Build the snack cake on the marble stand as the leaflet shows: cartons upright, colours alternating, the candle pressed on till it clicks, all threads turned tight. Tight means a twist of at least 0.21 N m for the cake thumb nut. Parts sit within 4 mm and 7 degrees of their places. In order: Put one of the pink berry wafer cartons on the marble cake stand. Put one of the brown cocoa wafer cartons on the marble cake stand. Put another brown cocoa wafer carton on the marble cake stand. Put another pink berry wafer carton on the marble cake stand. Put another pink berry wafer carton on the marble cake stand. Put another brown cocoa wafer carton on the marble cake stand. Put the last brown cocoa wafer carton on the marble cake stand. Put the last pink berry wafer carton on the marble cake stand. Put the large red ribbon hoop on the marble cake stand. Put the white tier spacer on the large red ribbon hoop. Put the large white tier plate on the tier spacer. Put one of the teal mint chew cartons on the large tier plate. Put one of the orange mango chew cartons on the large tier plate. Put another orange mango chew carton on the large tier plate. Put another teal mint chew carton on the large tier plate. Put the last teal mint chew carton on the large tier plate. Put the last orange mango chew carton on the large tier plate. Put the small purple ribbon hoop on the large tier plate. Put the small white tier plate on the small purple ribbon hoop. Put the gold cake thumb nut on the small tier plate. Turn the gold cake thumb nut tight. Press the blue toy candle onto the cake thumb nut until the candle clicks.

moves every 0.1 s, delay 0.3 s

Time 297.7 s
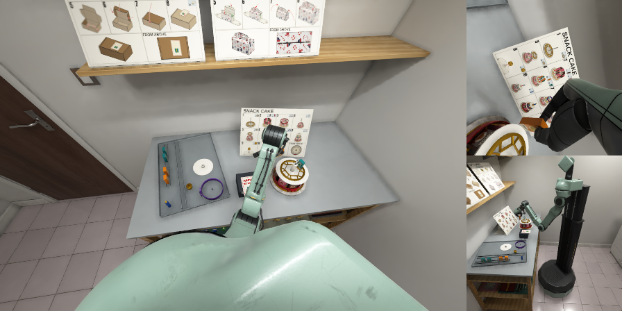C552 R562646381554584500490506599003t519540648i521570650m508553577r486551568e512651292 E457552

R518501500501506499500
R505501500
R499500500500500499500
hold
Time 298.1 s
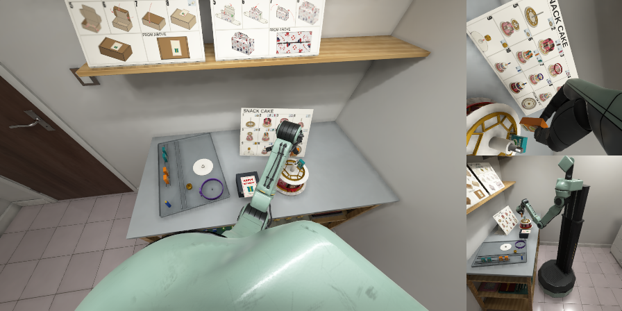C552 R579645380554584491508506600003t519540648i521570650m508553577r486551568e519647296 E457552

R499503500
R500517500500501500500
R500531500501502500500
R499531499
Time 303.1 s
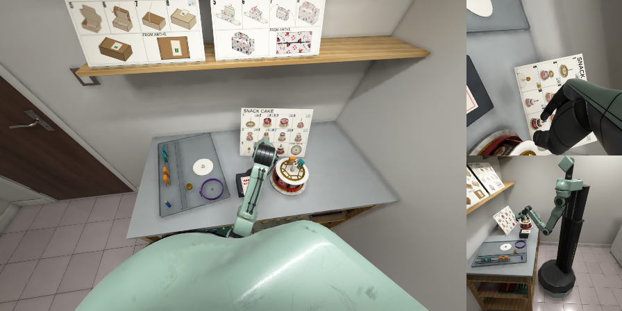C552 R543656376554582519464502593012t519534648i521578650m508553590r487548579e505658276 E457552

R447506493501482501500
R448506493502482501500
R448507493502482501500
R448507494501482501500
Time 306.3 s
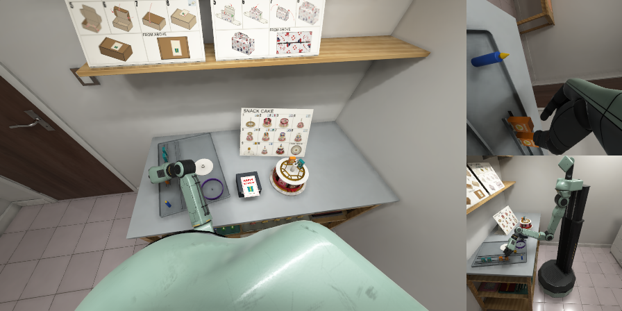C552 R406678363471576558407492464012t519534648i521578650m508553590r487549579e482661269 E457552

R500519499
R500518499
R500513499
R500507499
hold
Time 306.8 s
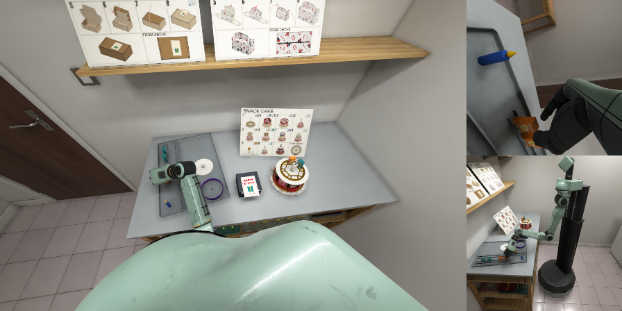C552 R406682363471576558407493463012t519534648i521578650m508553590r487549579e483661269 E457552

hold
R500500500
hold
R500499500
hold
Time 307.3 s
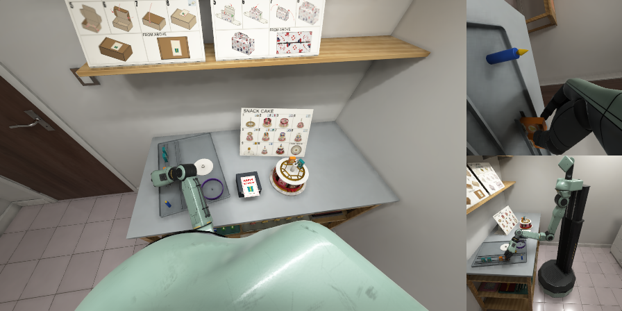C552 R406686362471576558407493463012t519534648i521578650m508553590r487549579e483661268 E457552

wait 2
Rt500503500i500496500
Rt500505500i500494500
Ri500494500
Rt500504500i501494500
Rt500504500i501494500
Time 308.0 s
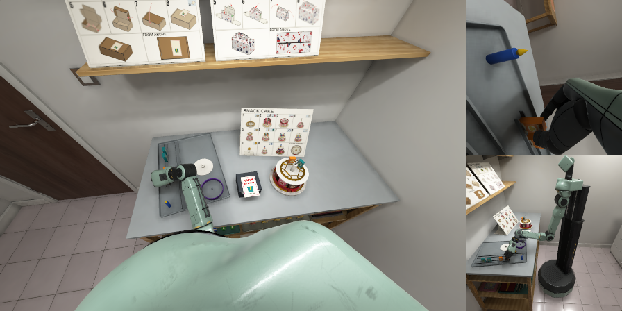C552 R406686362471576558407493463011t519535648i521577650m508553590r487549579e483661268 E457552

Rt500502500i500496499
Rt501506498i501494497m500500497r500500498
Rt502510497i502491496m500499496r500500496
R502493499t501510497
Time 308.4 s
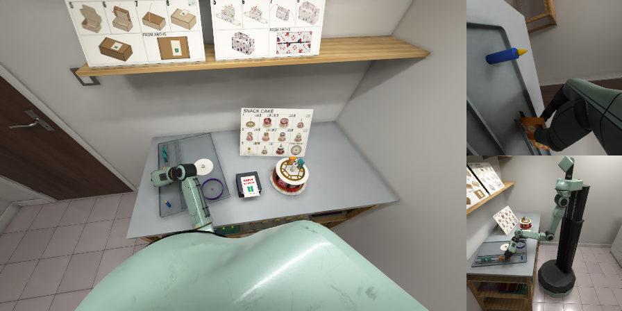C552 R406685362471576558407493463004t519539649i521571651m508553590r487549579e483661268 E457552

R506481498500501500500t501510497i501490497m500500496r500500497
R517475495500503500500m500500496r500500497
R531476492500504500500m500500496r500500497
R542479490500505500500m500500496r500501497
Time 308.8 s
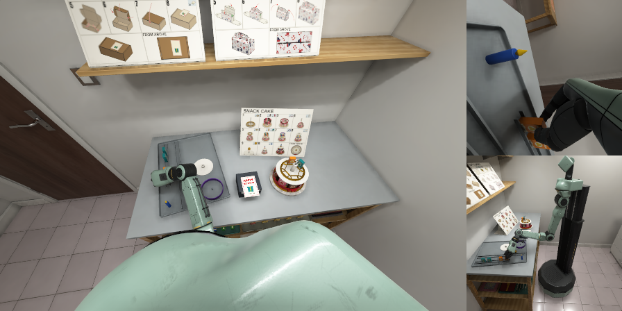C552 R407684362471576558407493463002t520540649i522570650m508552586r487549576e483661267 E457552

R546482490499506500500m500500496r500501497
R547485491499506500500
R547486492500507500500m500500497r500501497
R548487492500507500500
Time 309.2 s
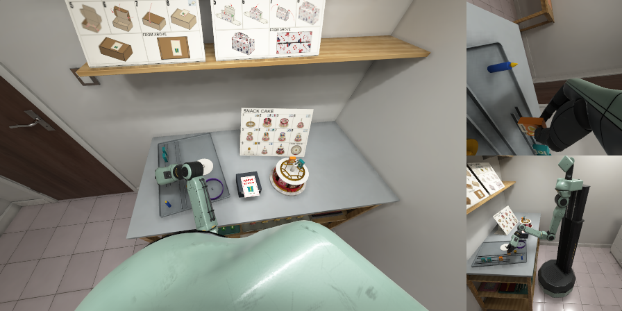C552 R419674359474576560405492469002t519540648i521570650m508552581r487549572e487662263 E457552

R549488492500507500500m500501498r500501498
R549489494499507499500
R548489495499507499500
R549489496500507499500
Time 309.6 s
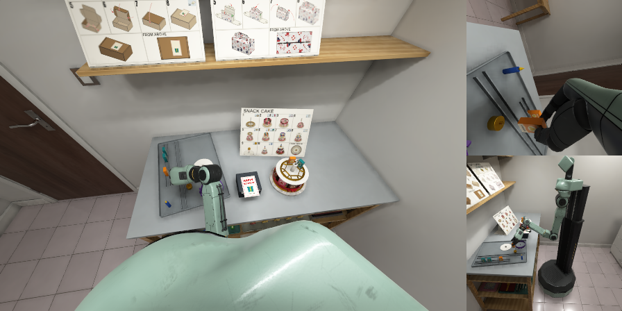C552 R440667355479576562403491478002t519540648i521570650m508553577r486550569e491664255 E457552

R550490496500507499500
R550490496499507500500
R550490497499507500500
R550490499500507499500
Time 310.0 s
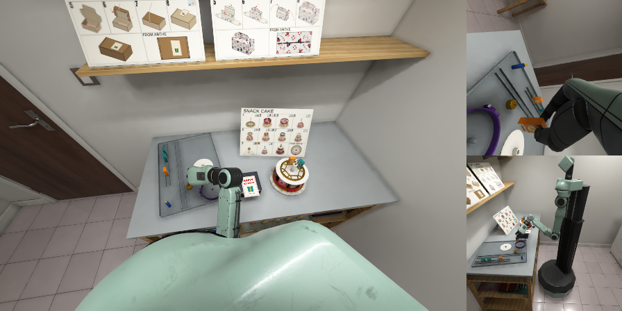C552 R462662352485576563401491488003t519540648i521570650m508554577r486551568e493664252 E457552

R550491500500507499500
R550491500499507499500
R550491500499507499500
R550491501500507499500
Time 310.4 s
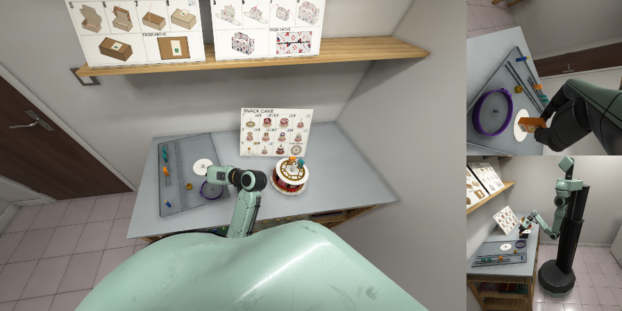C552 R485657351491576564401490497003t519540648i521570650m508554577r486551568e496664254 E457552

R550492501500507499500
R550492502499507500500
R551492503499507500500
R551492504500507499500
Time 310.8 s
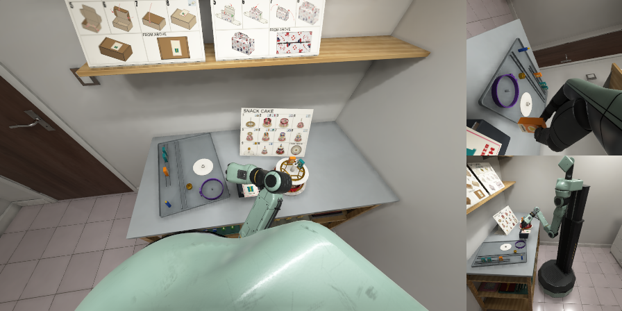C552 R507653351497576565401490507003t519540648i521570650m508554577r486551568e502663259 E457552

R551492504500508499500
R550492505500508500500
R550493505500507500500
R551494506500507499500
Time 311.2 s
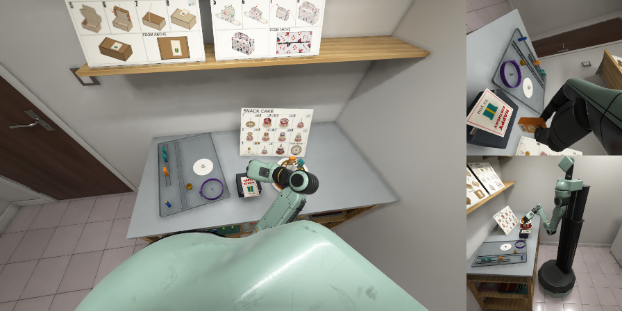C552 R529650352503576565402490517003t519540648i521570650m508554577r486551568e512660265 E457552

R551494507500507499500
R550494508500507500500
R550494509500507500500
R549495509500507499500t502510497i501491497m500501499r500501500
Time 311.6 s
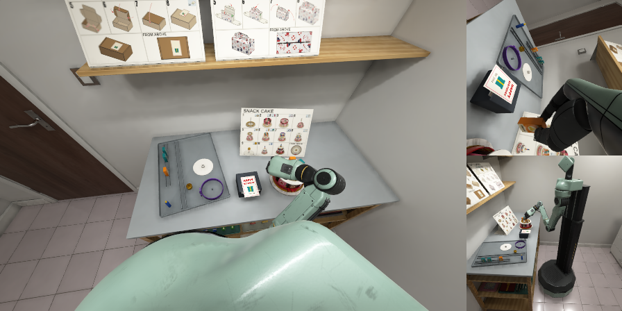C552 R551647354510576564404489527003t519540648i521570650m508554577r486551568e524656270 E457552

R547496510500507499500
R543499510500507499500
R537502509500506499500
R525503507500504499500
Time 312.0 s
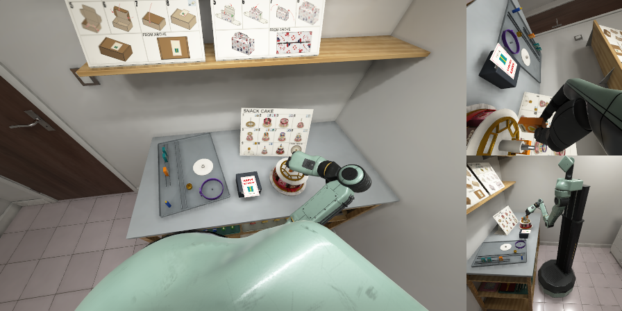C552 R573645358515576563407489536003t519540648i521570650m508554576r486551568e536649274 E457552

R511501503
hold
hold
hold
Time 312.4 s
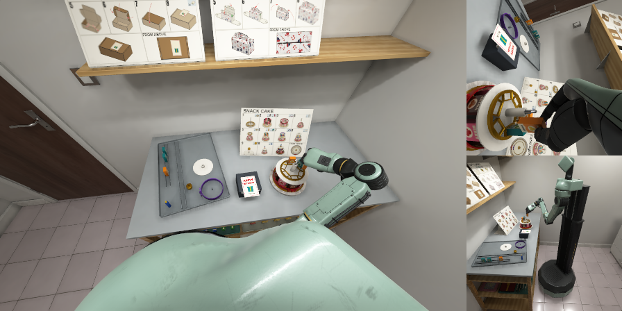C552 R589645362520577561410489543003t520540648i521570650m508555576r486552568e544644277 E457552

R498517500500503498500
R497533500499505496500
R497533500
R499524500
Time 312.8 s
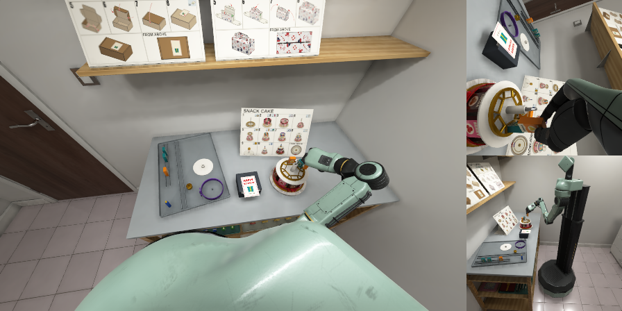C552 R590645362521576561411489544003t520540648i521570650m508555576r486552568e544644277 E457552

R500518499
R500514499
R500507499
hold
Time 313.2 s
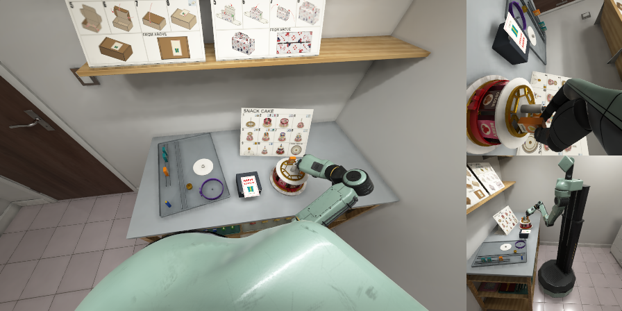C552 R590658362526576559412493548003t520540648i521570650m508555576r486552568e538649274 E457552

hold
R500500500
Rt502508498i501493498
Rt500503499i500498499
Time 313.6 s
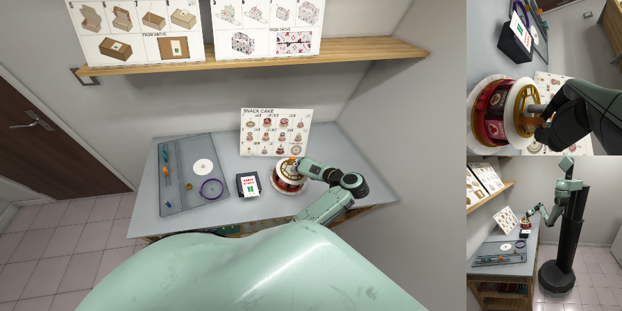C552 R589662362526576560412493548003t520540648i521570650m508555576r486552568e537650273 E457552

Rt500499500i500501500
hold
Rt500499500
Rt500499500i500501500
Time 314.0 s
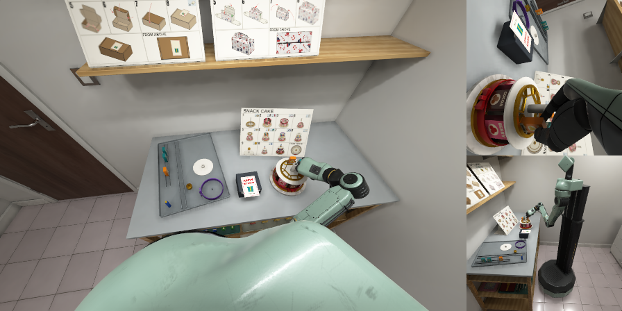C552 R589662362526576559412493548004t519539648i521571650m508555576r486552568e537650273 E457552

Rt500497500i499503500
hold
Ri499503500m500500502r500499502
Rt501500500i500502500m500498505r500498506
Ri500502500m500498509r500499506
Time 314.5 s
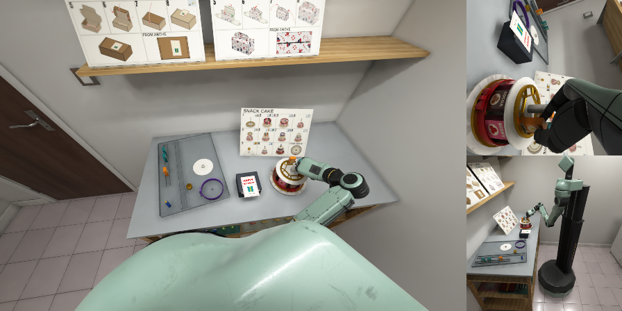C552 R589662362526576559412493548007t519537648i521573650m508555576r486552568e537650273 E457552

Rt500501500m500499505r500499507
Rm500500503r500499506
Rm500500503
Rr500499503
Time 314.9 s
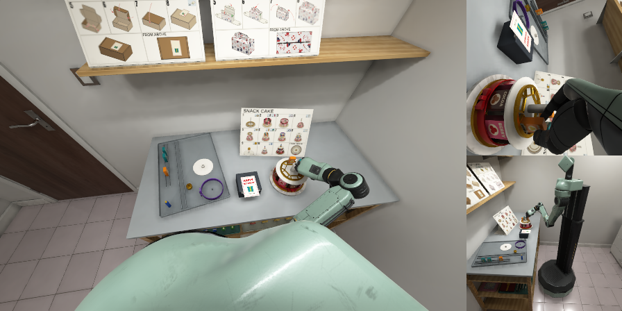C552 R589662362526576559412493548010t520536648i521576650m508552581r487550573e537650273 E457552

Rm500500503
Rm499500503
hold
Rm500500502
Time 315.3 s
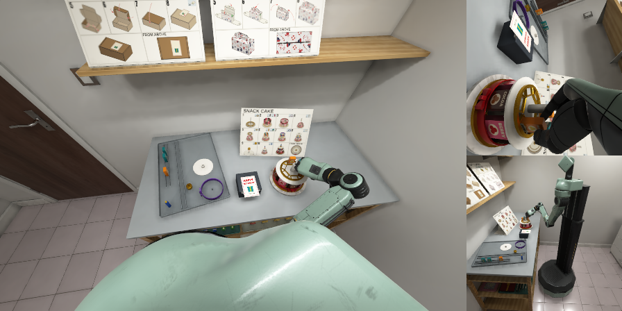C552 R589662362526576559412493548009t519536648i521577650m508552586r487549579e537650273 E457552

hold
hold
R500485499t500498500i500501500
R499469500
R494460502500499500500
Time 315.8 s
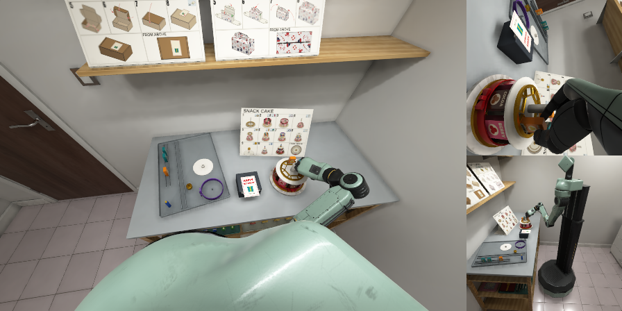C552 R589662362526576559412493548009t519536648i521577650m508552589r487548580e537650273 E457552

R485461504499497500500
R470474508498495500500
R456490512498493499500
R450500514499493499500
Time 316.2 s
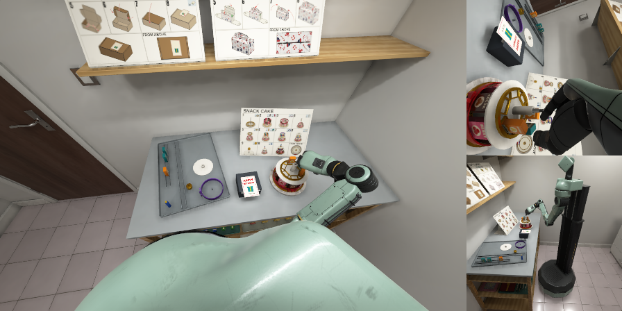C552 R587648362526576560412493547011t519534648i521577650m508552589r487548580e540647276 E457552

R449504514499492500500
R450506513498492500500
R452507513498492500500
R451507514499492499500
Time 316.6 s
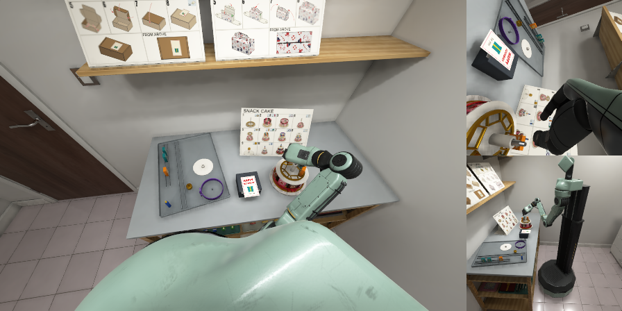C552 R568644367521577560408496538011t519534648i521577650m508552589r487548580e535648279 E457552

R450508514499493499500
R450508513498493500500
R450508513499492500500
R451509513499493499500
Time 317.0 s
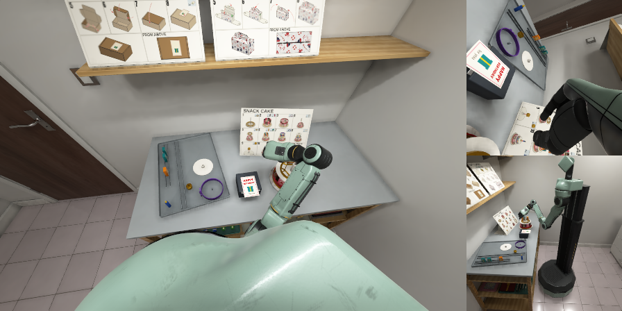C552 R546647373516579560404498527011t519534648i521577650m508552589r487548580e525651282 E457552

R451510512499493499500
R451509513499493500500
R451509513499493500500
R451510513499493499500
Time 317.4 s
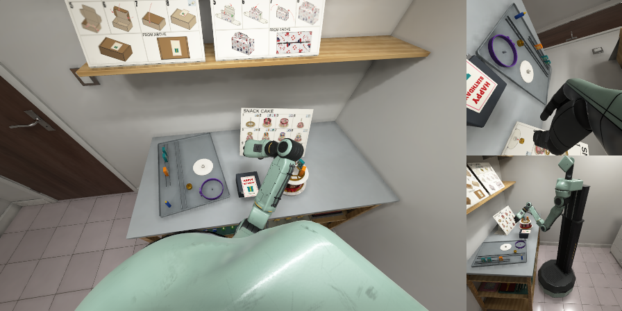C552 R523651379511580559402501517011t519534648i521577650m508552589r487548580e516654284 E457552

R450510513499494499500
R450510513499494499500
R451510513500494500500
R451509513500494500500
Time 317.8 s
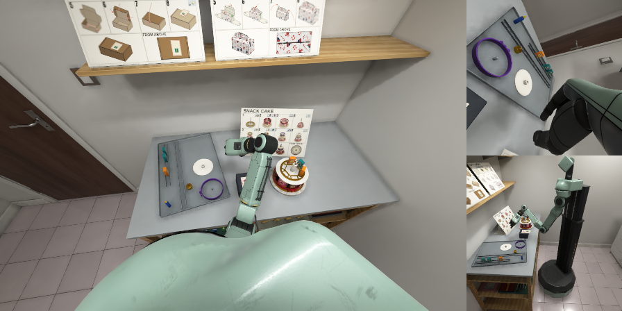C552 R501656385506581558400502507011t519534648i521577650m508552589r487548580e507654286 E457552

R451510513499494499500
R451510513500494499500
R451510513500494500500
R451510513500494500500
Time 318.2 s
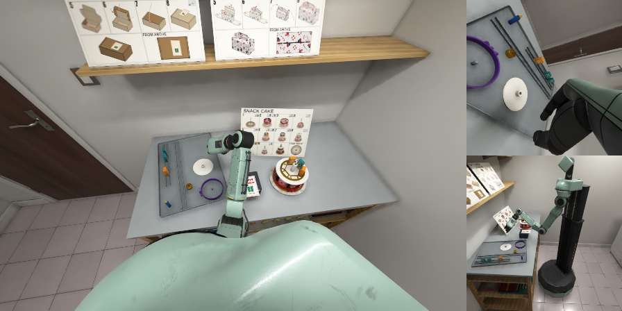C552 R479660391502582557400504498011t519534648i521577650m508552589r487548580e499654289 E457552

R451509513500495499500
R451509513500495499500
R451509514500495500500
R451510514500495500500
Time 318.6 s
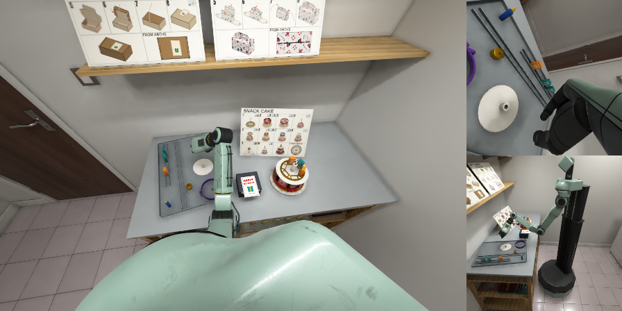C552 R457665396499583556401506489011t519534648i521577650m508552589r487548580e492652294 E457552

R451509513500496500500
R451509513500496499500
R451509513500496499500
R451509514500497500500
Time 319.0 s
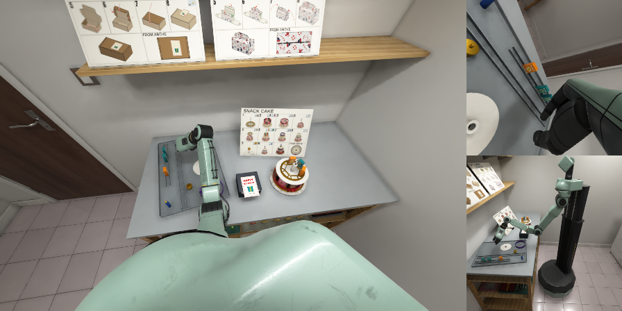C552 R434670402496583555402507482011t519534648i521577650m508552589r487548580e483647300 E457552

R451509514501497500500
R452508513
R454507512500498501500
R459505511
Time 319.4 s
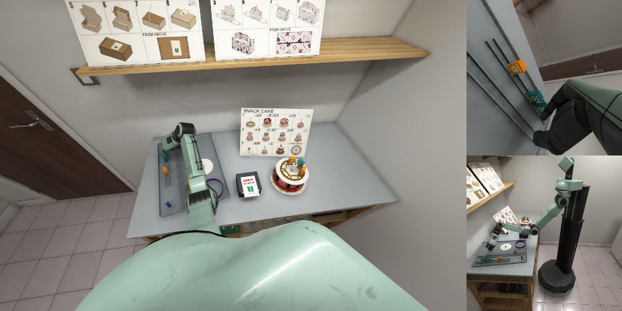C552 R412674408495584554403509477011t519534648i521577650m508552589r487548580e472640308 E457552

R467504510
R482502506
hold
R502499501501500500500
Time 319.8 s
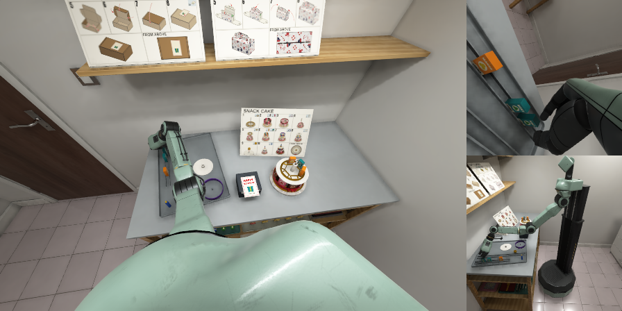C552 R392677413494584554404509475011t519534648i521577650m508552589r487548580e461629315 E457552

hold
hold
hold
R500500500
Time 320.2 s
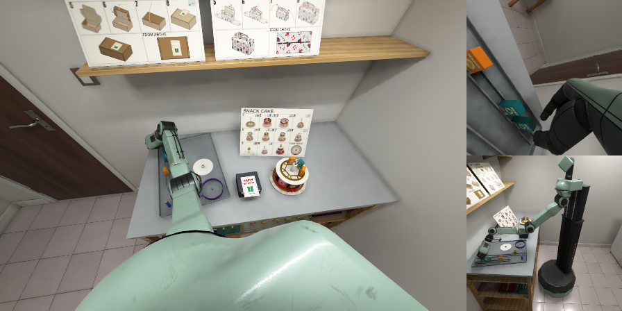C552 R390678414494583555404509475011t519534648i521577650m508552589r487548580e458626317 E457552

hold
R500500501
hold
hold
hold
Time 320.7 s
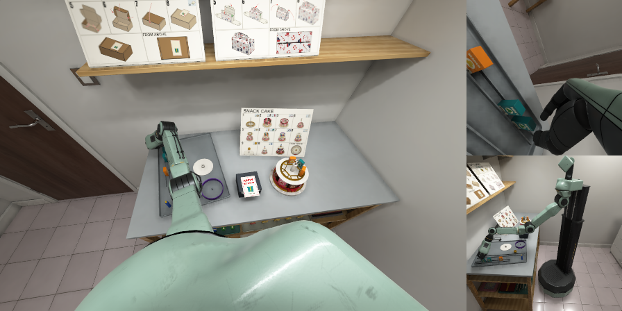C552 R390678414494583555404509475011t519534648i521577650m508552589r487548580e458626317 E457552

R500509500
R500518499500500501500
R500519499
R500514500
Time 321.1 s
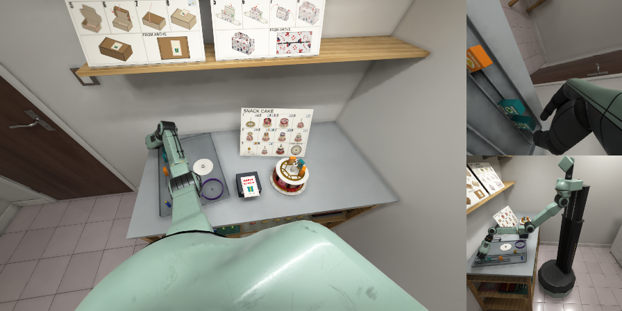C552 R390678414494583555404509475011t519534648i521577650m508552589r487548580e458625317 E457552

R500506500
hold
hold
R500500500
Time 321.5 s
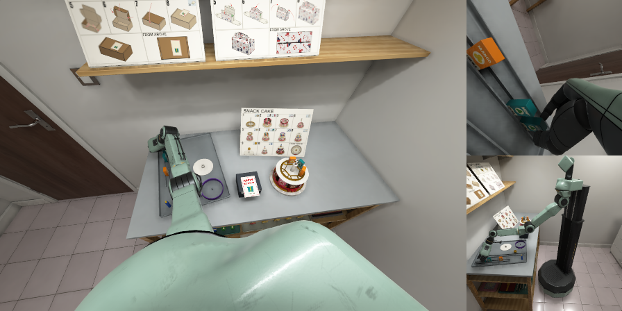C552 R390686414493584555404508475011t519534648i521577650m508552589r487548580e458625317 E457552

Rt500501500i500498500
Rt500505500i500495500
Ri500495500
Ri500494500
Rt500503500i501495500
Rt500499500i500498499
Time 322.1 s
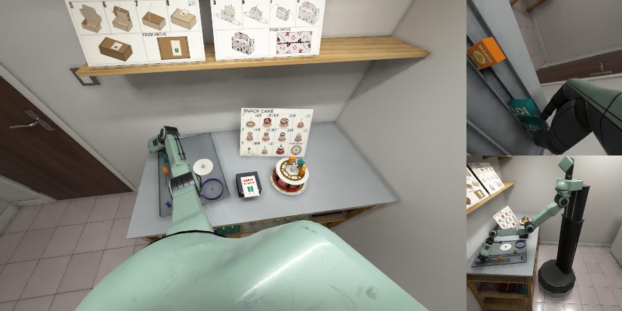C552 R390686414493583555404508475009t519536648i521575650m508552589r487548580e458625317 E457552

Rt501504499i501496498m500500499r500500499
Rt501508497i501493497m500500496r500500496
R501498500t501511497i501491497
R507489498500502500500m500500496r500500496
